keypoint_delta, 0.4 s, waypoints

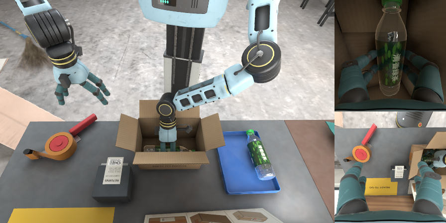R -254 428 388, 0 100 0, 100 0 1, 112, tips 19 -66 131, 19 66 131, -19 66 131, -19 -66 131. L 8 692 333, 1 95 -32, 2 -32 -95, 53, tips 19 35 131, 19 -34 131, -19 -35 131, -19 35 131. Base. Camera 739, 1 79 61, 100 -1 0

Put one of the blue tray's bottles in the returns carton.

R500500499500500501500500501 L501503499500497492499503510t500505500i500494500m500494500r500505500 B500500500
